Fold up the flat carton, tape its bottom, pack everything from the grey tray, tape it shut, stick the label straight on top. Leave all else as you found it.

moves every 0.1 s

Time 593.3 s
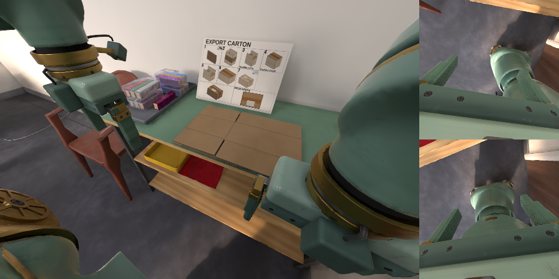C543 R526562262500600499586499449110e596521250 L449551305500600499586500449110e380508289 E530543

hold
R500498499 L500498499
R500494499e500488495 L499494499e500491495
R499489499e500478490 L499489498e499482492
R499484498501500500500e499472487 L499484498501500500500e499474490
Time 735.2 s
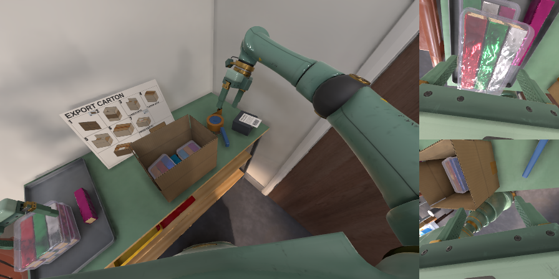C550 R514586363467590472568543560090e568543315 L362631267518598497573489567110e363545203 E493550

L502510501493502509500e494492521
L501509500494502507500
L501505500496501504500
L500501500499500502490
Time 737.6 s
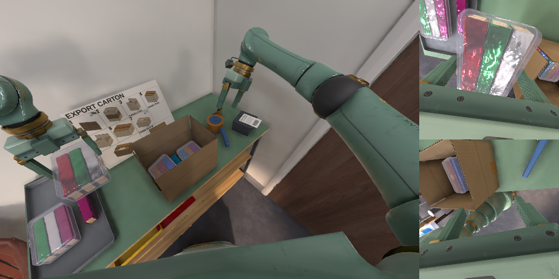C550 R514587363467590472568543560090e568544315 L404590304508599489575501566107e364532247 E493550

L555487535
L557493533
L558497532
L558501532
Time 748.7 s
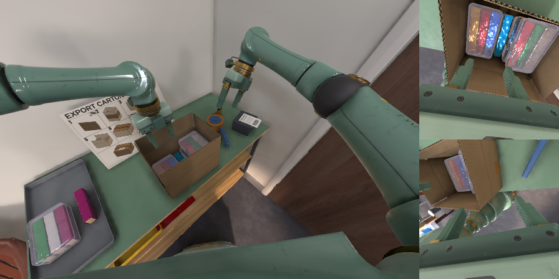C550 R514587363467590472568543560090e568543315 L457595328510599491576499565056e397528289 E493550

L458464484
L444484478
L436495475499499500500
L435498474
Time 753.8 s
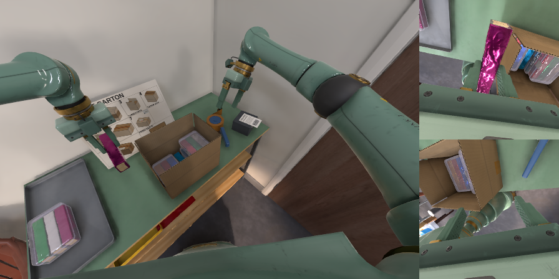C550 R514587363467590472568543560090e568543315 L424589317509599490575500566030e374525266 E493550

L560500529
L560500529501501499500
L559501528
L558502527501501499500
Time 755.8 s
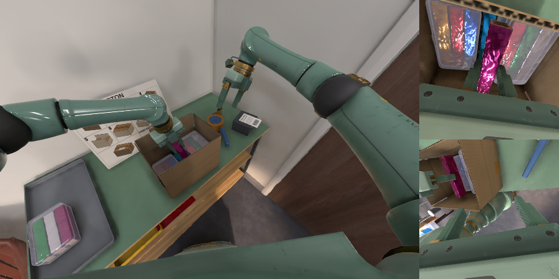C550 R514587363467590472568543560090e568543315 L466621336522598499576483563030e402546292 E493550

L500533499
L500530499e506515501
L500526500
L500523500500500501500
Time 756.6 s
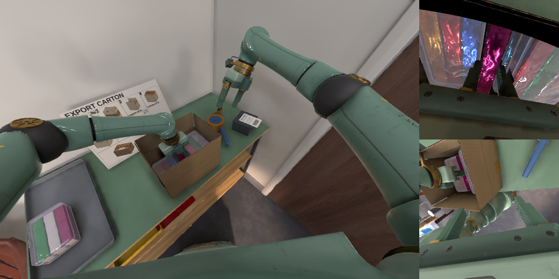C550 R514587363467590472568543560090e568543315 L466640336514599493577494563030e411555295 E493550

L500504500496500505500
hold
hold
L499500499500500500505
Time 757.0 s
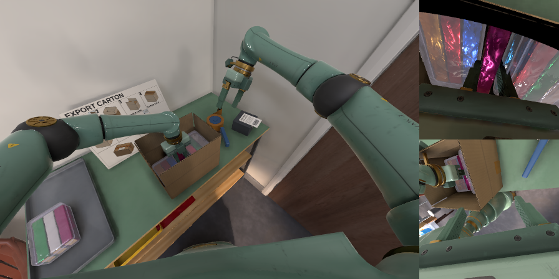C550 R514587363467590472568543560090e568543315 L466641336509599489577499564030e415555296 E493550

hold
L500500499
hold
L501497500
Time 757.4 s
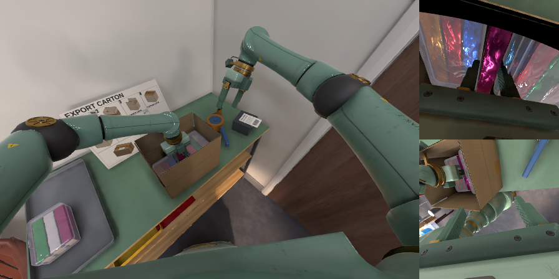C550 R514587363467590472568543560090e568543315 L466641336509599489577500564035e415555296 E493550

L500486500
L500471500
L500455499
L500445499
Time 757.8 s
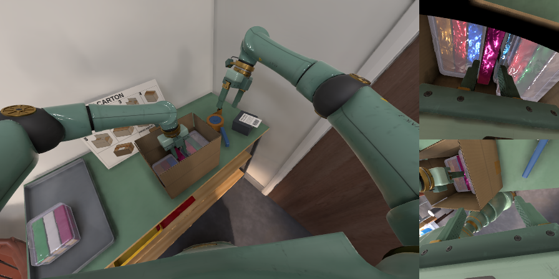C550 R514587363467590472568543560090e568543315 L466627336509599490577499564035e412549296 E493550

L500437499
L497434498499500500540
L484440492499500501540
L467453484499499501540
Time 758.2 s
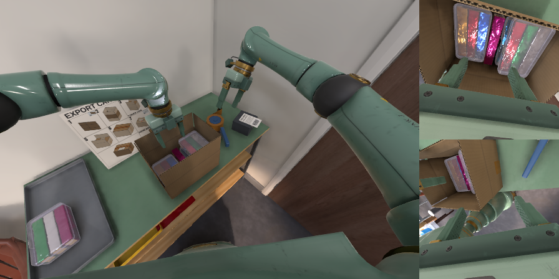C550 R514587363467590472568543560090e568543315 L462602334509599490577500564075e405533294 E493550

L450472476498499502535
L440487472497499502500
L436496470497498502500
L435498469497498502500
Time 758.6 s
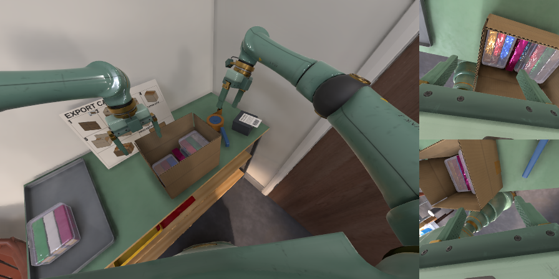C550 R514587363467590472568543560090e568543315 L438597323507599488575503566110e387527282 E493550

L437499468497499502500
L436500467497499502500
L438503466497498503500
L439507463497498503500
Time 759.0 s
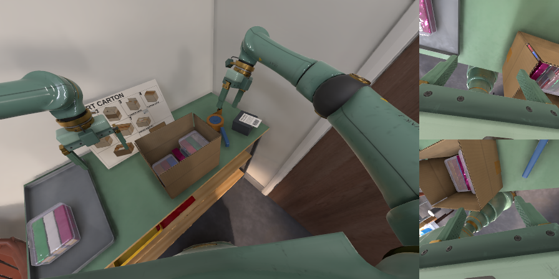C550 R514587363467590472568543560090e568543315 L412598310505599485574507567110e371529262 E493550

L442511461497499503500
L444515458498499502500
L446519456498499502500
L449521455497498503500
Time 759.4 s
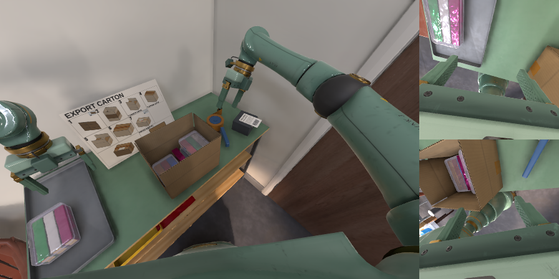C550 R514586363467590472568543560090e568543315 L390604293503599483573510568110e361535240 E493550

L450523455497498503500
L450524454497499503500
L452529456498499503500
L455534459498498503500
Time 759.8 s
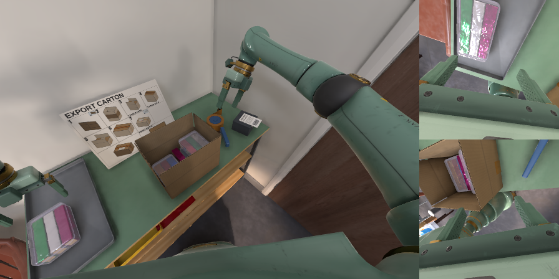C550 R514586363467590472568543560090e568543315 L370615276500598480571514569110e360540220 E493550

L463538466498498502500
L473537475498499502500
L486524486
hold
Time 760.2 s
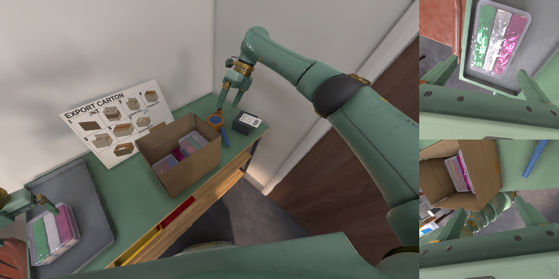C550 R514587363467590472568543560090e568543315 L360628267499598478569517570110e360541214 E493550

L499500499
hold
L499503501
L497519506500502500500
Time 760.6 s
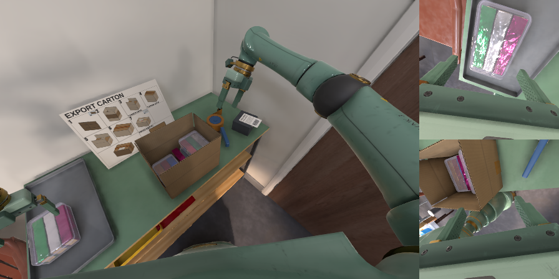C550 R514586363467590472568543560090e568543315 L360629268498598478569517570110e360542215 E493550

L494535510500504500500
L495537508500504500500
L496530503
L496517497
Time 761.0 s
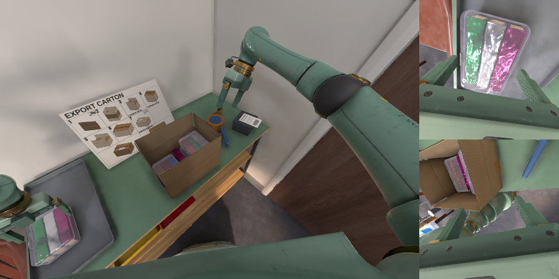C550 R514587363467590472568543560090e568543315 L358643270498597478572517567110e360543226 E493550

L494507493501500500500
L495505494504499496500
L498508497508499492500
L500510498509499492500
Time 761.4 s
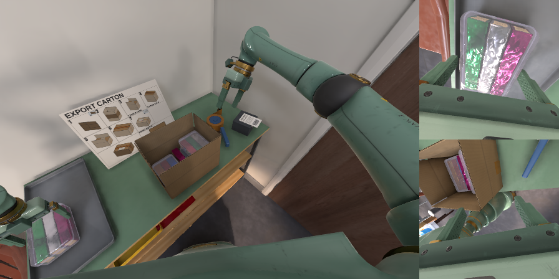C550 R514587363467590472568543560090e568543315 L356646268505599485572507569110e360543223 E493550

L500509498507499493500
L500505499504499496500
L500502500502499499490
hold
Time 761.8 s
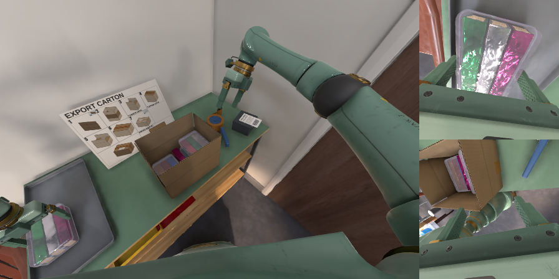C550 R514587363467590472568543560090e568543315 L356648268510599490572500570106e360543222 E493550

L500500500500500500500
hold
L500500500500500500493
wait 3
L502483501
L505465504
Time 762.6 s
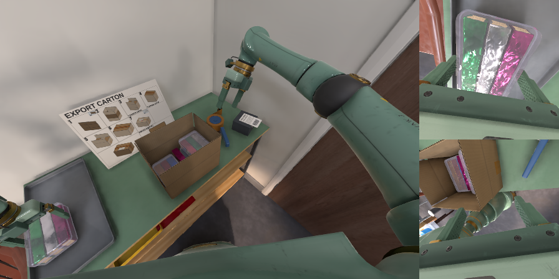C550 R514587363467590472568543560090e569543315 L357644268510599490572500570107e360543220 E493550

L511449508500501500500
L517442512
L524440519
L531443525
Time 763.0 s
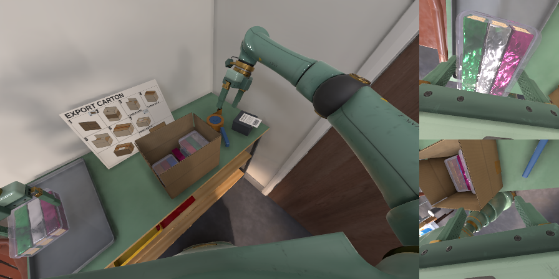C550 R514586363467590472568543560090e568543315 L364621275509599490572500569107e360540212 E493550

L537451530499501499500
L542456534500502500500
L546461537
L548463538500501499500
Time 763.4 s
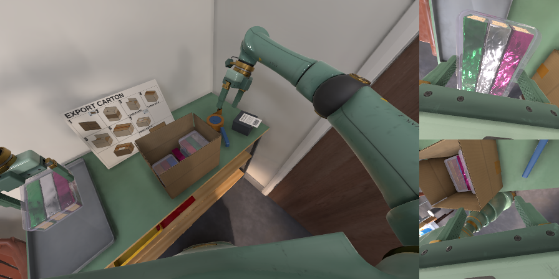C550 R514587363467590472568543560090e568543315 L382603289509599490574500568107e360539222 E493550

L549466538500501499500
L550467538e506488551
L552471536500501500500e511483554
L554475534500502499500e516483554
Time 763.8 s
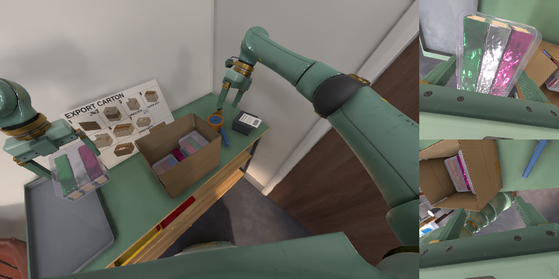C550 R514587363467590472568543560090e568543315 L403591304509599489575501567107e362535243 E493550

L558482532
L560487531501501499500
L561493529501501500500
L563498527
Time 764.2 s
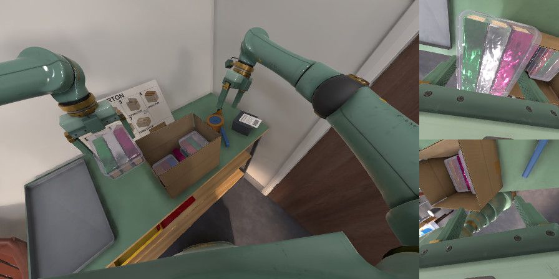C550 R514587363467590472568543560090e568543315 L428587317508599489576501565107e373530266 E493550

L564501525501501499500
L562501524501501499500
L556501521
L547501518500501499500
